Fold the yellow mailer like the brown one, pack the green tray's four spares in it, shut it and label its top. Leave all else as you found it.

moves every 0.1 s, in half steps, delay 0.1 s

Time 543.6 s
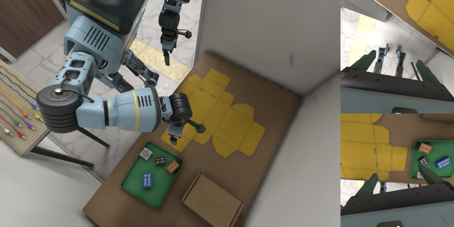C567 R500678308500600500469500405110e427600298 L492689414499600500470500405110e510578464

hold
R500494500 L500494500e511504506
R500480500e497480504 L500482500e531508519
R502462500500500498500e497462506 L502464500498500498500e540506526
R502448500498500498500e495448507 L502452500e540502528
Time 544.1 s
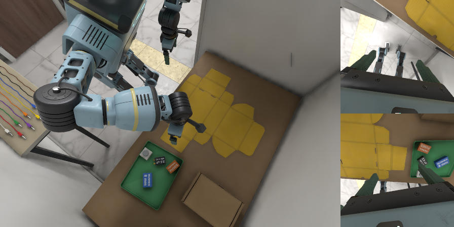C567 R500674308500600500469501405110e427596299 L493685414500600500470500405110e515579467

R500438500498500498500e495442509 L500442500e534498531
R498446500e497446510 L500448500500500498500e523494524
R498456500e499450508 L500456498e514490516
R500456500500500500500e500448510 L500456498e508486515
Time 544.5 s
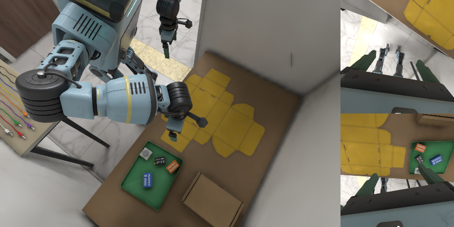C567 R500662308501600500469500405110e426584301 L493673414502600500470500405110e520577473

R500456500e500446512 L500456500e503486519
R500458502e500448514 L500458500e501488518
R500462500e500454514 L498464500e497492518
R500470500e504458515 L498468500e497502520
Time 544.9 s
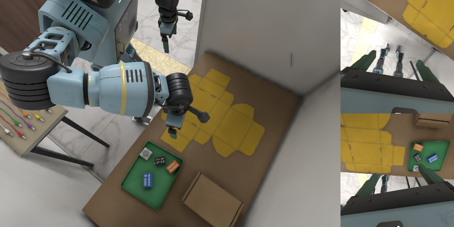C567 R500652308501600500469500405110e426573304 L493664414502600500470500405110e520575476

R502478500e507460517 L500474500500500502500e492508523
R500498500501500504500e512478514 L498492502501500504500e499528520
R500510500e511498506 L498504502501500504500e508536511
L500508500
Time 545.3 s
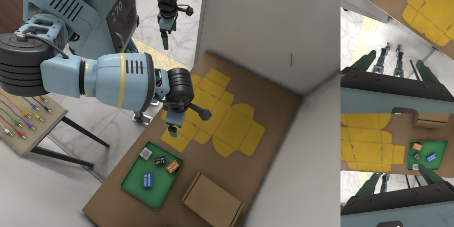C567 R500651308500600500469500405110e428568307 L492662414499600500470500405110e520579480

R500500498
hold
hold
hold
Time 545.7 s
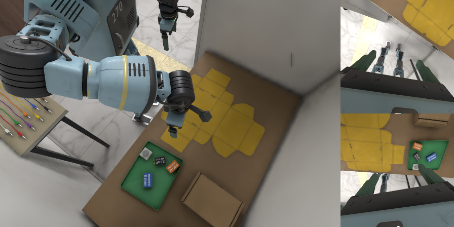C567 R500651308500600500469500405110e428568306 L492662414499600500470500405110e521580480

R497498495
R490498486498504500500
R482496475496508499500
R475496466494510497500
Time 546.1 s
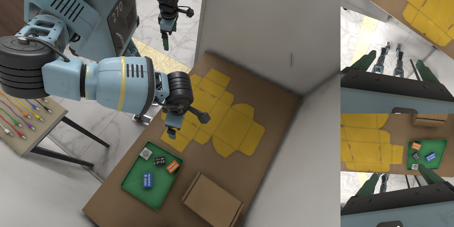C567 R498651305500600499467499406110e426568305 L493662414499600500470500405110e521580480

R468498459494512497500
R461502452494514497500
R452506446492516499500e446518482
R446510445492518497500e439528478
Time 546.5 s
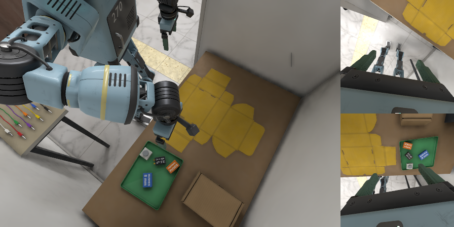C567 R490651295501600494457495410110e416571302 L493662414499600500470500405110e521580480

R441516447492520497500e434532480
R441522450495522495500e434536482
R440530458495522495500e434546482
R442540467497522495500e436556484
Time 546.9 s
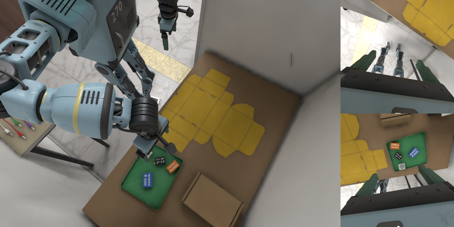C567 R477656285504599490444493418110e402579298 L492662414499600500470500405110e520579480

R449548476497520495500e439564487
R459556490497518493500e445574490
R471562504499518492500e453586493
R487564518502516490500e462594498
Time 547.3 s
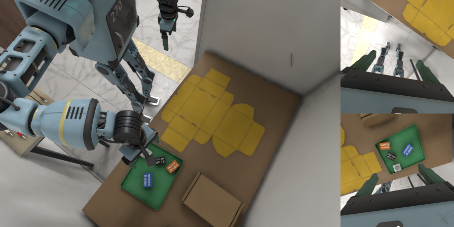C567 R468668282507599488432495427110e390595296 L492662414499600500470500405110e520579480

R503564531502512488500e473598502
R519562545502508486500e485612508
R540558559502506484500e500606510
R562546572503504480500e518598513
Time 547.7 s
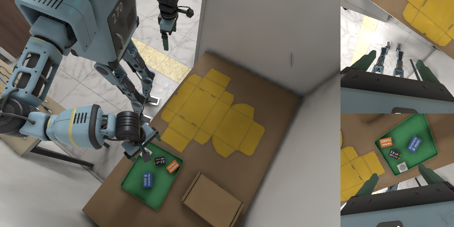C567 R472682291515598489427504432110e387617297 L492662414499600501470500405110e521580480

R572536584501500480500e532596517
R575536590503498482500e543598521
R582510585499496480500e553582524
R582504587498494484500e563576528
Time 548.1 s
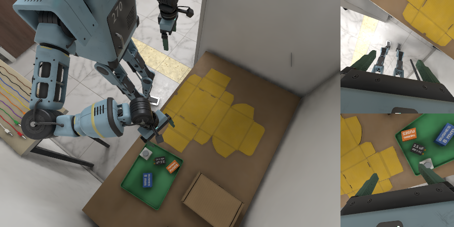C567 R488687310530595490429515431110e396637302 L493661414500600500470500405110e521579480

R578498585496492487500
R575490580492488489500
R569484577489484490500
R564480572487482494500
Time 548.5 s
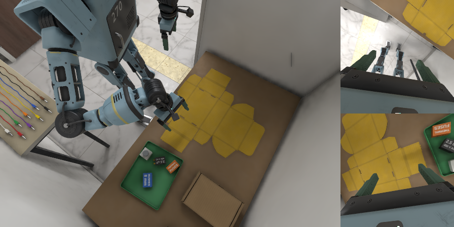C567 R504686327538591488437517425110e411650309 L493662414499600501470500405110e520579480

R556478567484482496500
R547476562484482496500e566526532
R540474557484482496500e560522531
R535474552484484496500e554514529
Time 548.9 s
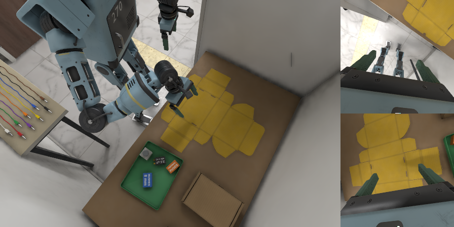C567 R515681341543589483448509415110e426656316 L493662414499600501470500405110e521580480

R530472543486486496500e547506525
R525476538488490498500e539504522
R518482529490492498500e531504519
R513486520492494497500
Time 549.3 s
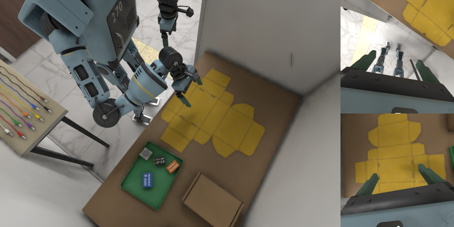C567 R520675349547586478455502411110e435657320 L493662414499600500470500405110e521579480

R508492513
R503496507498498500500
hold
hold
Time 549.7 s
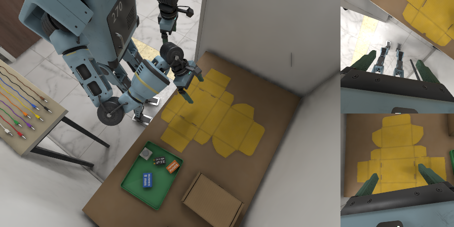C567 R521674351548585477457500410110e437657321 L492662414499600500470500405110e521580480

hold
B500499499
B500497497
B500494495
B500492493
R500500498 B500491492
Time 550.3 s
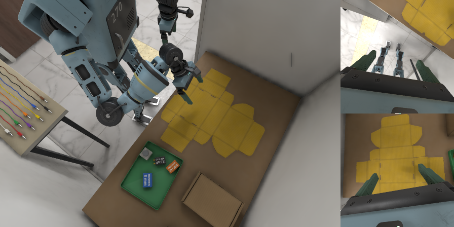C567 R520674349547585477456500410110e435657319 L492662412499600500469500405110e521580477

B500492493
B500493494
hold
hold
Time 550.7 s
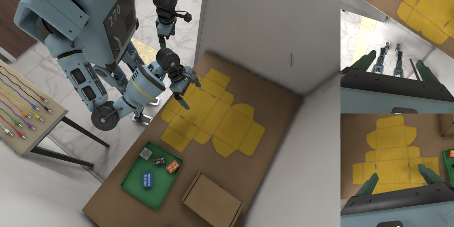C567 R517674343547585476454500411110e432657316 L490662407500600501467500406110e520580472

hold
hold
hold
hold
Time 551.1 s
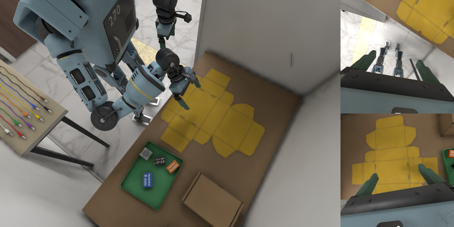C567 R517674344547585476454500411110e432657316 L490662407499600500467500406110e520580472

hold
hold
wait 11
B498496500
B493489499
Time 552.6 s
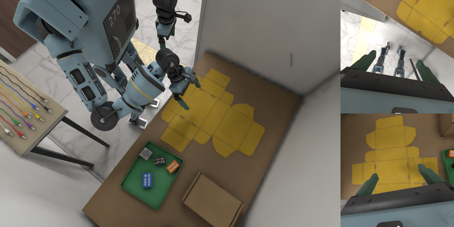C567 R517674343547585476454500411110e431657316 L490662407499600500467500406110e520579472

B488481499
B484474498
B482470498
B482469498
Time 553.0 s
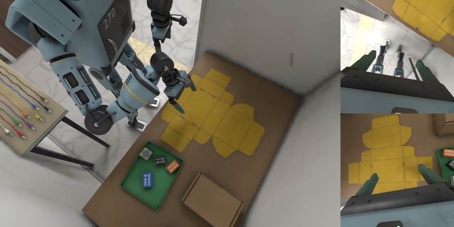C567 R508674336547585476454500411110e422657309 L482662400499600500466500406110e511580464

B483471498
B486476498
B490484499
B495492499
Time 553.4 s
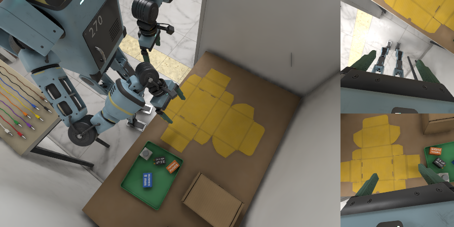C567 R497674327547585476453500412110e412657301 L471661391500600501466500406110e502579456

B503498493
B514498478
B523495462
B526493455
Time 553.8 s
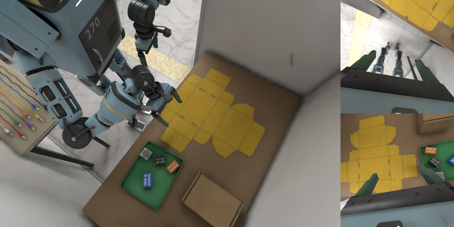C567 R495674322546585473450500414110e409657297 L472661387500600500462500408110e508579447

B522494461
B512497478
hold
hold
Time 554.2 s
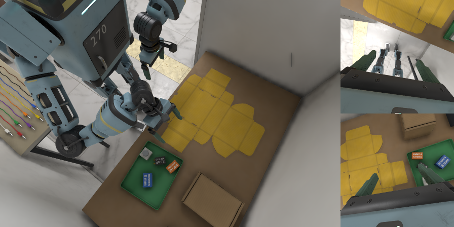C567 R493675307543585470442500419110e405657293 L476662374499600501453501412110e515580435

hold
hold
hold
hold
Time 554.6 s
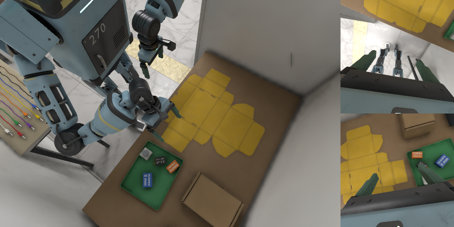C567 R493674308543585470442500419110e405657294 L475662375500600501454500411110e515580436

hold
hold
L498500498500498502500
L494498497499496504500
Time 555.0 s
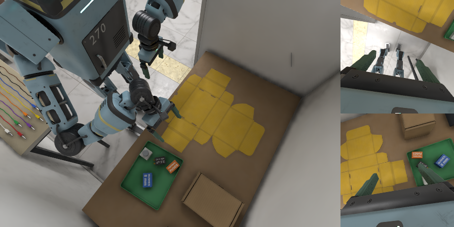C567 R493674308543585469442500419110e405657294 L475661375500600500454500411110e515580436

L491496495499492506500
L485494494498486510500
L479492491496482514500
L476488486496478516500e509520507
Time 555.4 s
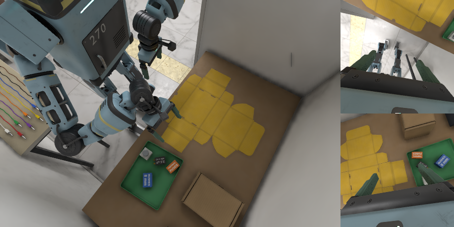C567 R493674308543585469442500419110e405657294 L473661374494600499461497408110e515581436

L474484484497472520500e509524507
L470480483498468524500e511524508
L467476481500466528500e511526510
L465472478499462530500e511530510
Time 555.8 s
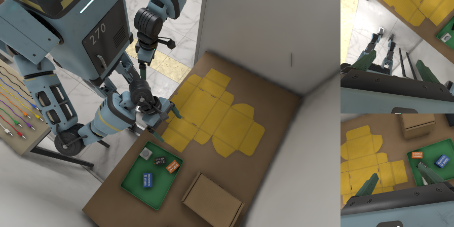C567 R493674308543585470442500419110e405657294 L467657371479598494482491402110e517586438

L465462476501458533500e510530514
L465460474504454539500e512538514
L468452473506452543500e512540516
L472446471509450548500e511542518
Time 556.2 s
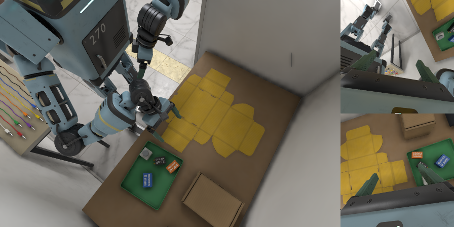C567 R493674308543585469442500419110e405657294 L459649365457589486517493402110e520593441

L476440470513448550500e511546520
L481434469514448555500e511552520
L491430468517446561500e509558524
L499426465520446568500e506566525
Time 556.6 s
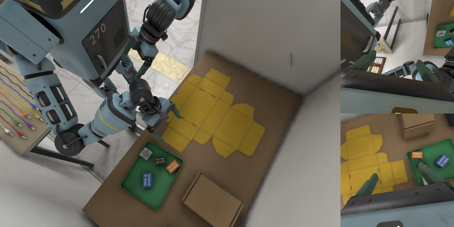C567 R493674308543585470442500419110e405657294 L455635359434570472552515416110e522604445

L511426465521446574500e502572527
L524432463522448578500e498582528
L536442463522452578500e492588527
L544454464520456578500e486590526
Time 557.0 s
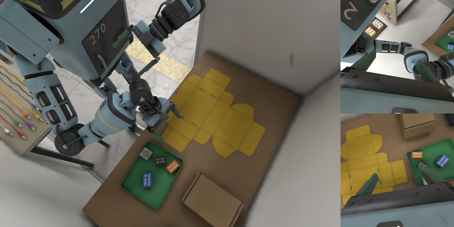C567 R493674308543585469442500419110e405657294 L458620351420536452559559446110e521620450

L554470466519458576500e482592528
L504498499500498502500
hold
hold
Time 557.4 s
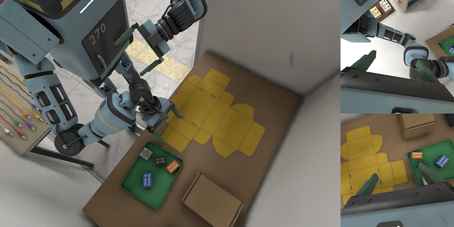C567 R493674308543585469442500419110e405657294 L460618349420528447556567451110e521621451

hold
hold
R524528514505500507493
R546556527510500514487
R555570535513500518500
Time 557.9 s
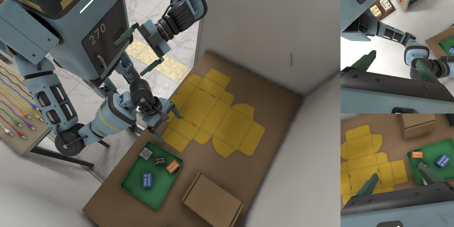C567 R496678310540587472442500419097e410658297 L460618349420528447556567451110e521621451

R555570535513500518493
R553570534511500518500
R550562532510500516500
R531538521507500509500
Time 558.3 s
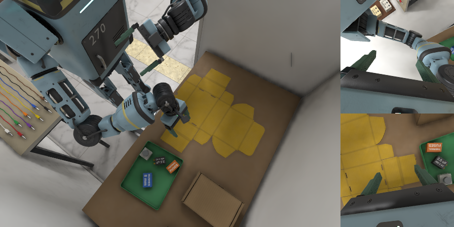C567 R507693317528594480442500419090e422660307 L460618349420528447556567451110e521621451

R513512508
hold
hold
hold
hold
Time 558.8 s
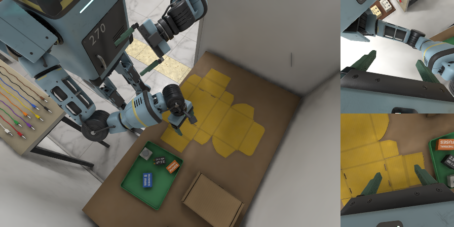C567 R510696319526595482442500419090e423660308 L460618349420528447556567451110e521621451

R502502500
hold
hold
R502500500
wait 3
L505496497501496504500
L507490491504492513500
L510486487505486519500
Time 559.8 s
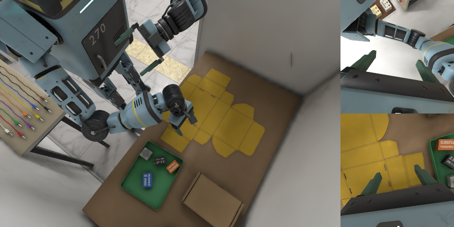C567 R510696319526595482442500419090e423660308 L460617349420527446555569453110e521622451

L515482484506482525500
L521478481507478531500
L529472480506474537500e500512514
L538470479507470544500e500512516
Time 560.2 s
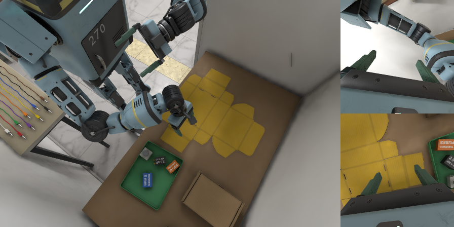C567 R509696318526595482442500419090e423660308 L462613344424515437546581463110e521624452

L552470480511468550500e499514520
L563472483511466558500e499518520
L579476486513462563500e498520524
L506498515498502498500 B500500500
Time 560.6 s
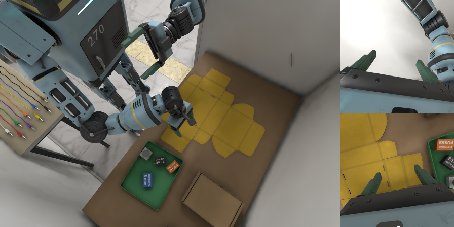C567 R509697317526595482442501419090e423660308 L468608338434499425527593476110e520626454

hold
hold
hold
hold
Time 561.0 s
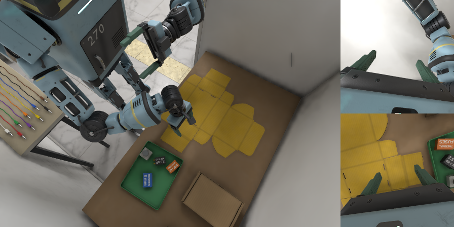C567 R509696318526595482442501419090e423660308 L466608339433499425527593475110e520626453

L509500505500500502500
L504500501
L501502496
L499502492
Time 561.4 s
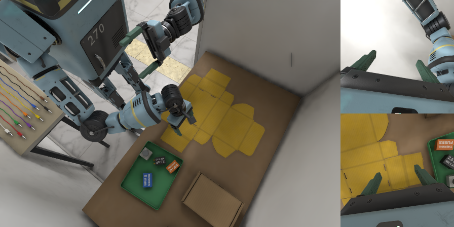C567 R509696319526595482442500419090e423660308 L465608339433499425527593475110e520625452

L501502492500500500500
L506502503500502498500
hold
hold
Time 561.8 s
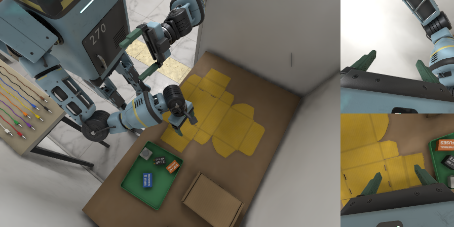C567 R510697318525595482442500419090e423660308 L466608338433499426527593475110e521625452

L484480500492500513480
L466458495486502526500
L460450494483504532500
L467448493483502534500
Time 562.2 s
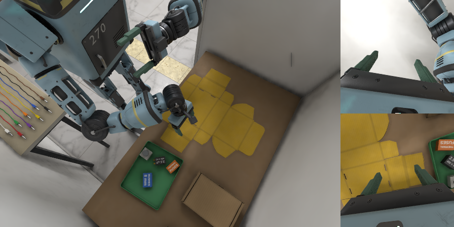C567 R510696319525595482442500419090e423660308 L461602338433487427516594468090e517633447

L478448497485498534500
L494450499487496534500
L520454499491492533500
R500502500 L543458498493490533500
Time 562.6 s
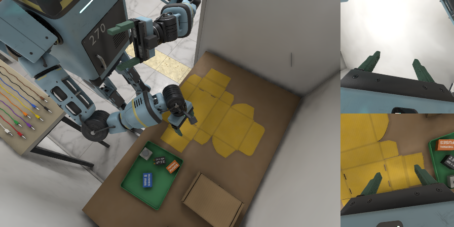C567 R510696319526595482442500419090e423660308 L458592337440463429493591459090e510644443

L555460500495488534500
L561466501497486534500
L564470504497486534500
L566476506497486534500
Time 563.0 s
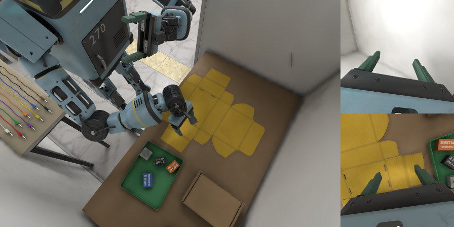C567 R510696319526595482442500419090e423660308 L470584337458448425476586454090e506650443

L569482509497486536500
L569486509497486534500
L573492509499486534500
L575498512499488534500
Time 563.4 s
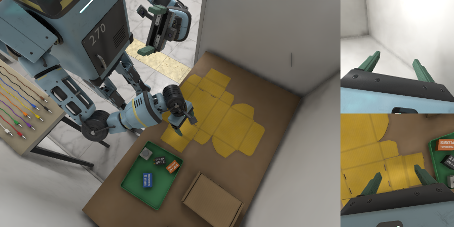C567 R510697319526595482442500419090e423660308 L485580338481439423460576449090e502657444

L579506510501486535500
L582512506503484533500
L582516506505484531500
L582522506505484533500
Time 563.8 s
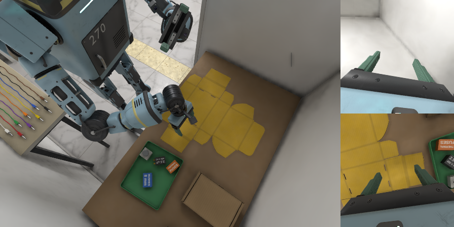C567 R510696319526595482442500419090e423660308 L502581340504438422448565445090e498661446

L581526510505484533500
L579530512505486533500
L579534514505484533500
L576540516505484533500
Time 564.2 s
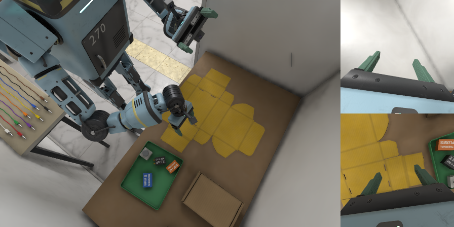C567 R510696319526595482442500419090e423660308 L519587343527445421439554441090e496664447

L572544519505486533500
L566544520505488531500
L543530513503492519500
L516510504501496506500
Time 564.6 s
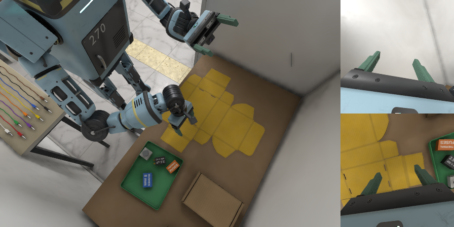C567 R510696319526595482442500419090e423660308 L534596347546456423434542437090e494666449

hold
hold
hold
R503502509 L520530501506494513497e501500506
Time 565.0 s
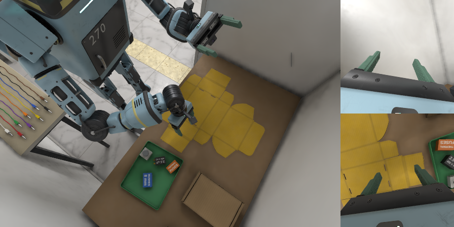C567 R510696319526595482442500419090e423660308 L535597347548457423435541436090e494666449

R506502515502500502500 L538562504512486526495
R507504519 L548576505516484531500
R507504519 L546576505516484531500
R505504519502500502500 L546574505516484531500
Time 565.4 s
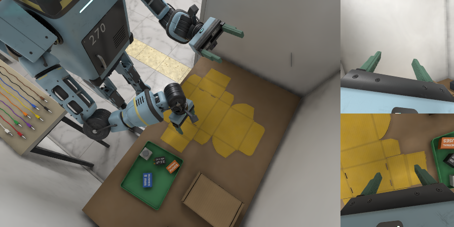C567 R511697322525595482442500419090e425660310 L542609348561473425434535434085e492667450

R505504519 L543576507516484531496
R507504517 L543574507516482531500
R507504519502500502500 L543576507516482531500
R507502519 L542574506516484531500
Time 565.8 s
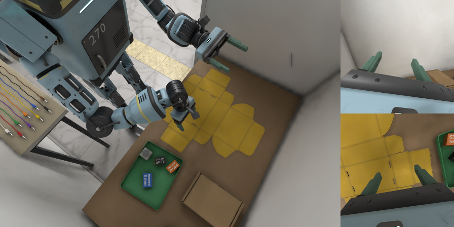C567 R512698326523596483442500419090e428660313 L552625349573497432435528429081e490668447

R505504517 L541574508516484531495e504492486
R505504517502500502500 L539574510516484531500
R507504519 L535576511516486531500
R507504519 L524576516515490533500
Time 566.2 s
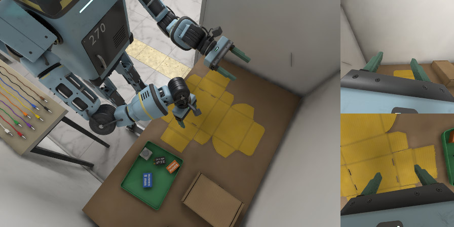C567 R514699330522596485442500419090e430660315 L560641351579521442438522424076e491667444

R507504517502500502500 L515574522515494535495
R507502519 L508574528515496535500
R507502519 L508574529515496535500
R505504519502500502500 L506576527515496535500
